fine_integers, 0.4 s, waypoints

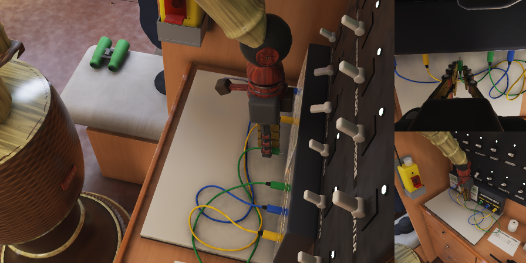R 637 134 953, 16 0 -99, 6 -100 1, 14. Camera 638 -366 1648, -18 57 -80, 95 30 0
63697,13425,95335,31266,968,2443,1358

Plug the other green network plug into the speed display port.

64531,13421,95378,31265,965,2438,0
